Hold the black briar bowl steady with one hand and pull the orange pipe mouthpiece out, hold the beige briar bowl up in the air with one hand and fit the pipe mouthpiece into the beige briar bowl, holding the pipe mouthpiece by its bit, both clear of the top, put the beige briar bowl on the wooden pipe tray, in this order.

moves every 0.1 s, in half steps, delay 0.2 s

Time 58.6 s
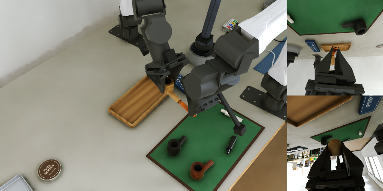C549 R511668402538579453580497560037 L525669382457583535421484441013

hold
hold
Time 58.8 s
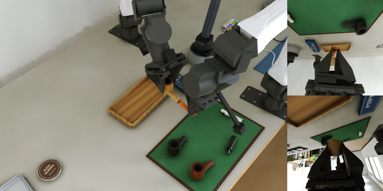C549 R510668403538580453580497560037 L525669382457584535421484441013

R520468465480494491500 L480486526512508518500
R535446439465492485500 L475480542519514526500
R541428422456490481500 L469474556525516528500
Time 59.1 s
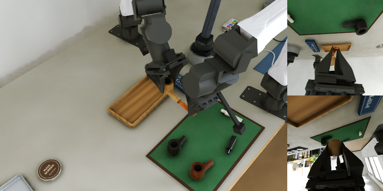C549 R511668403538579453580497561037 L525669382457583535421484441013

R546414411448490479500 L460470570527520527500
R552402403442488477500 L456468581531522529500
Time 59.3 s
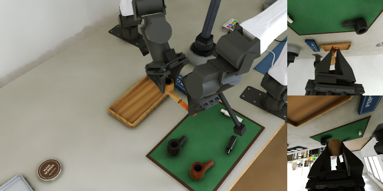C549 R512667401540578452579497561037 L525668382454581536421481442013

R560386389434486475500 L452462595536524533500
R567368378425484471500 L448456608539528537500
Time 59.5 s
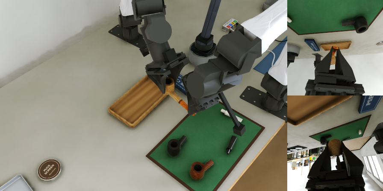C549 R512667401540578451579497561037 L525668383453581537421481442013

R574350366416482467500 L444448617543534541500
R583332355409480464500 L442440627546540544500
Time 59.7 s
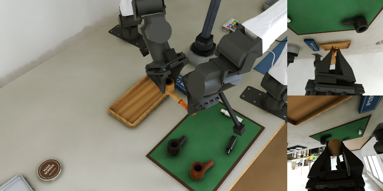C549 R512667401540577451579498561037 L525668383452580536422479441013

R591318348401478463500 L444434633549542548500
R592314346 L445434635547542551500
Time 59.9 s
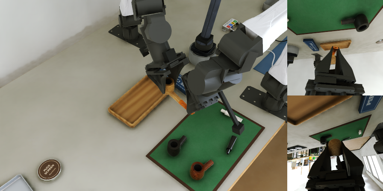C549 R512667401541577451579498561037 L524668384451579536422477442013

R592314346401478463500 L445434635547544553500
L440432631555544539500
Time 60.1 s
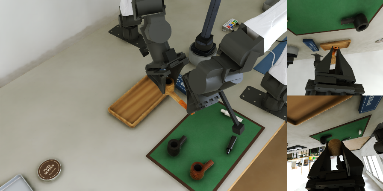C549 R512667401541577451579498562037 L524668384449578535422475442013

L437428628566542523500
L435430624575540513500
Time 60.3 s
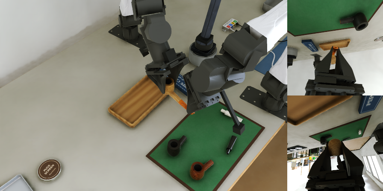C549 R512667401541577451579497561037 L524668384447578534423473443013

L431430623578534512500
L429430622574530521500
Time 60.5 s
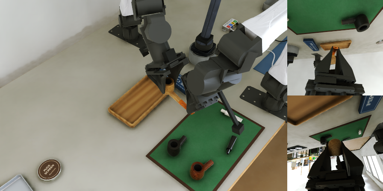C549 R512667401541577451579497561037 L524668384453580538421481442013

R591318348402478464500 L431432618565526531500
R577344364413480468500 L437442603553522534500
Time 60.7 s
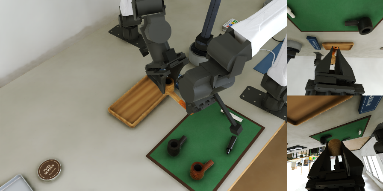C549 R512667401541577451579497561037 L524669384462581544419494441013

R561372385429484473500 L446452583543518532500
R549402408444488478500 L458464567534514526500
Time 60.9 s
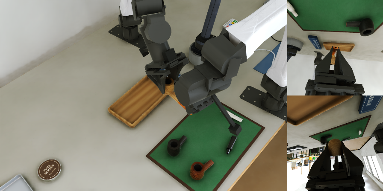C549 R512667401540577451579498561037 L524669384465582545419497441013

R537430431459492484500 L470474548524508519500
R524454456474494491500 L483484530517504512500
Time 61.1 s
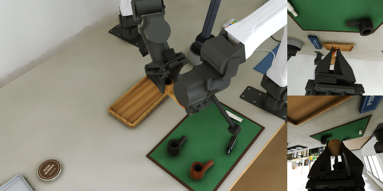C549 R511667401540577451579498561037 L524669384465582545419497442013

R510478482489498495500 L493492510507502505500
R495500511504502502500 L508500491499498497500
R484516537515504505500 L519506476492496492500
R481520542519504506500 L520506474491496492500
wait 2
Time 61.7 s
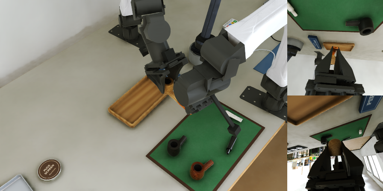C549 R510668402539578452580498560037 L524669382465583544419497441013

R495508522510500502500 L509502489497498497500
R504496506500500500500 L503498499502500501522
R504494502498500499500 L503498499
L503500497
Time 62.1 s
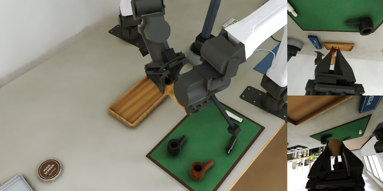C549 R511667402539578452579498561037 L524669383465583544419497441013

hold
L506500492
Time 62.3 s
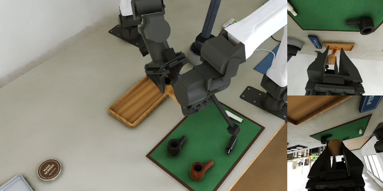C549 R511667402540578451579498561037 L524669383465582545419497442035

L519498478
R499496502500502500500 L534494458498498499500
